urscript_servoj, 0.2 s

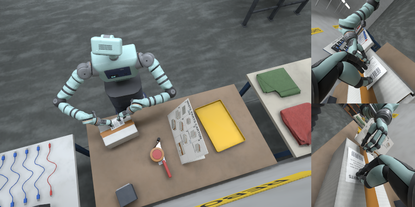R joints 37 61 -36 117 105 -63 -13, 421 -142 126, 4 17 -98, 24 95 18, 0, tips 12 40 100, 20 44 106, 3 38 103. L joints 55 38 -53 118 78 -60 19, 398 -47 159, 6 -27 -96, -22 93 -28, 21, tips 13 -22 104, 18 -56 105, 3 -56 105. Torso joints 240. Base. Camera 952 133 1480, -43 7 -90, 21 98 -2
servoj([0.6442, 1.0605, -0.6237, 2.0455, 1.8331, -1.0975, -0.2221]) # right
rq_move(255) # right
set_thumb([0.012, 0.040, 0.100]) # right
set_index([0.020, 0.044, 0.106]) # right
set_middle([0.003, 0.038, 0.103]) # right
servoj([0.9652, 0.6633, -0.9199, 2.0572, 1.3533, -1.0544, 0.3338]) # left
rq_move(188) # left
set_thumb([0.013, -0.022, 0.104]) # left
set_index([0.018, -0.056, 0.105]) # left
set_middle([0.003, -0.056, 0.105]) # left
set_torso([0.240])
set_base([0.000, 0.000, 0.0000])

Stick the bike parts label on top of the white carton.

servoj([0.6430, 1.0604, -0.6235, 2.0424, 1.8347, -1.0980, -0.2262]) # right
set_thumb([0.010, 0.037, 0.101]) # right
set_index([0.021, 0.047, 0.107]) # right
set_middle([0.003, 0.041, 0.105]) # right
servoj([1.0942, 0.6056, -0.9984, 1.9862, 1.4066, -1.1954, 0.4538]) # left
rq_move(187) # left
set_thumb([0.013, -0.023, 0.104]) # left
set_base([0.000, 0.000, 0.0002])
